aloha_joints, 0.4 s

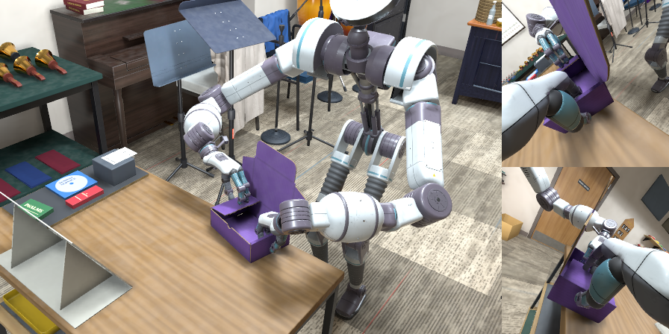R joints 55 51 -36 110 100 -51 -49, 637 -117 889, 11 43 -90, 23 87 44, 59, tips 21 18 153, 30 98 155, 6 97 154. L joints 74 30 -47 83 92 -88 -71, 710 82 828, -3 -7 -100, 34 94 -8, 3, tips 22 -49 151, 30 -73 153, 6 -72 152. Torso joints 445. Base. Camera 1692 750 1841, -68 -52 -52, -62 78 2
[1.297, 0.525, -0.817, 1.448, 1.598, -1.541, -1.245, 0.03, 0.022, -0.049, 0.151, 0.030, -0.073, 0.153, 0.006, -0.072, 0.152, 0.961, 0.883, -0.635, 1.917, 1.751, -0.892, -0.848, 0.50, 0.021, 0.018, 0.153, 0.030, 0.098, 0.155, 0.006, 0.097, 0.154, 0.445, 0.000, 0.000, 0.000]

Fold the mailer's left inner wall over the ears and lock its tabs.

[1.290, 0.522, -0.823, 1.435, 1.590, -1.534, -1.254, 0.00, 0.023, -0.068, 0.143, 0.029, -0.059, 0.148, 0.007, -0.066, 0.150, 1.029, 0.856, -0.707, 1.876, 1.637, -0.950, -0.774, 0.49, 0.021, 0.019, 0.153, 0.030, 0.098, 0.155, 0.007, 0.098, 0.155, 0.445, 0.000, 0.000, 0.000]
